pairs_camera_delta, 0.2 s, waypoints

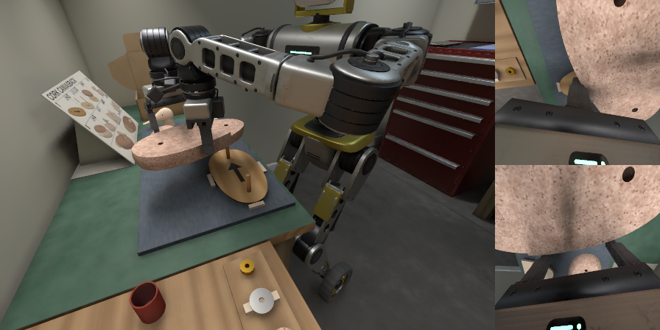R -194 -101 625, 6 85 52, -79 36 -49, 100. L -89 -38 516, 5 84 55, -2 -55 84, 0. Base. Camera 1197, -6 -84 -54

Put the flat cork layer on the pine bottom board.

R: position x=+24 y=-7 z=+0 rotation rx=-0.6 ry=+7.8 rz=+3.6 grip=-1 | L: position x=-7 y=-6 z=+2 rotation rx=+1.7 ry=+8.2 rz=+6.6 | base forward=+0 left=+0 turn_left=+0.0
